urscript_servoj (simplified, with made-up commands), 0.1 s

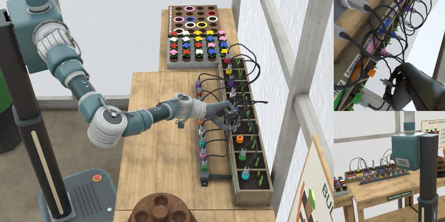R joints 24 73 -48 100 -14 -44 18, 577 -495 173, 45 -83 -33, 87 49 -6, 2, tips 19 34 106, 18 58 108, 7 45 63, -10 43 55, -22 42 51. Torso joints 764. Base. Camera -40 -1353 1192, 28 69 -67, 92 -40 -3
servoj([0.4195, 1.2817, -0.8306, 1.7514, -0.2465, -0.7716, 0.3123])
rq_move(249)
set_thumb([0.019, 0.034, 0.106])
set_index([0.018, 0.058, 0.108])
set_middle([0.007, 0.045, 0.063])
set_ring([-0.010, 0.043, 0.055])
set_little([-0.022, 0.042, 0.051])
set_torso([0.764])
set_base([0.000, 0.000, 0.0000])

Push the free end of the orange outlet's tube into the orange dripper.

servoj([0.4175, 1.2252, -0.8107, 1.7045, -0.2971, -0.8123, 0.3606])
rq_move(255)
set_thumb([0.019, 0.041, 0.102])
set_index([0.019, 0.050, 0.103])
set_ring([-0.010, 0.043, 0.056])
set_little([-0.021, 0.042, 0.051])
set_base([0.000, 0.000, -0.0003])
